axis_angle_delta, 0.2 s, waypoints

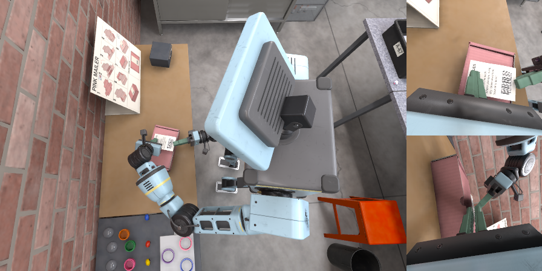R 422 -22 82, 92 38 0, 0 2 100, 6. L 527 -22 86, -6 -58 -81, -100 9 1, 0. Base. Camera 309 223 1092, -2 -29 -96, -99 -12 6

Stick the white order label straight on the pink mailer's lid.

right position: -1.6 -0.6 0.2; rotation: 0.68 -0.73 0.04 0.1; gripper: 0.8
left position: 0.0 0.0 0.0
base: 0.0 0.0 0.0
